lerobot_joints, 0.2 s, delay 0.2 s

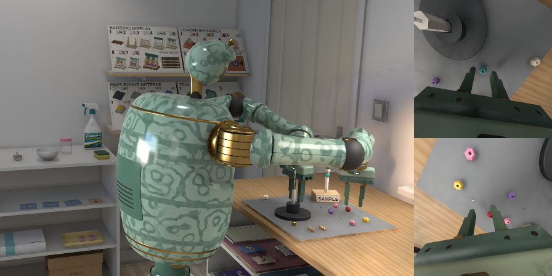R joints 93 27 -88 70 120 -105 31, 593 -180 53, 0 2 -100, -71 71 2, 34. L joints 107 4 -110 83 -103 85 -128, 475 -25 43, 0 0 -100, 0 100 0, 34. Torso joints 311. Base. Camera -724 -1394 590, 51 84 -19, 86 -51 3
{"right_j1.pos": 93.1, "right_j2.pos": 27.0, "right_j3.pos": -88.5, "right_j4.pos": 69.6, "right_j5.pos": 120.3, "right_j6.pos": -105.3, "right_j7.pos": 30.7, "right_grip.pos": 31, "left_j1.pos": 106.9, "left_j2.pos": 3.7, "left_j3.pos": -110.5, "left_j4.pos": 83.4, "left_j5.pos": -103.1, "left_j6.pos": 85.1, "left_j7.pos": -128.4, "left_grip.pos": 31, "t1.pos": 311.0, "forward.pos": 0.0, "left.pos": 0.0, "turn_left.pos": 0.0}

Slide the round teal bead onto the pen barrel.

{"right_j1.pos": 93.1, "right_j2.pos": 27.0, "right_j3.pos": -88.5, "right_j4.pos": 69.6, "right_j5.pos": 120.3, "right_j6.pos": -105.3, "right_j7.pos": 30.7, "right_grip.pos": 31, "left_j1.pos": 104.8, "left_j2.pos": 3.2, "left_j3.pos": -111.4, "left_j4.pos": 82.7, "left_j5.pos": -104.2, "left_j6.pos": 83.2, "left_j7.pos": -127.3, "left_grip.pos": 31, "t1.pos": 311.0, "forward.pos": 0.2, "left.pos": -0.3, "turn_left.pos": 0.0}
